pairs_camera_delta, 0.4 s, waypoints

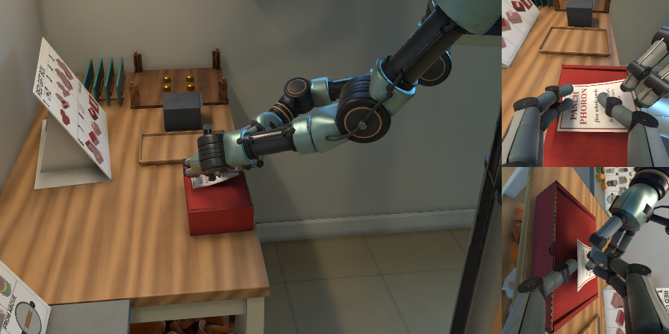R -34 -14 1482, -67 70 -26, -52 -68 -52, 21, tips 0 -20 145, 12 19 147, -12 18 146. L -104 5 1474, -14 14 98, 99 -5 15, 34, tips 0 26 146, 12 -25 146, -12 -25 147. Base. Camera 834, 0 -87 -50

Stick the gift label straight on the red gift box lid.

R: position x=-1 y=+3 z=+1 rotation rx=+0.6 ry=+2.0 rz=-2.6 grip=+1 thumb thumb_x=+0 thumb_y=-1 thumb_z=-1 index index_x=+0 index_y=+0 index_z=+0 middle middle_x=+0 middle_y=+0 middle_z=-1 | L: position x=+4 y=+13 z=+8 rotation rx=-0.7 ry=-2.7 rz=+4.6 grip=+1 thumb thumb_x=+0 thumb_y=+1 thumb_z=+0 index index_x=+0 index_y=+0 index_z=+0 middle middle_x=+0 middle_y=+0 middle_z=+0 | base forward=+1 left=-1 turn_left=+0.0
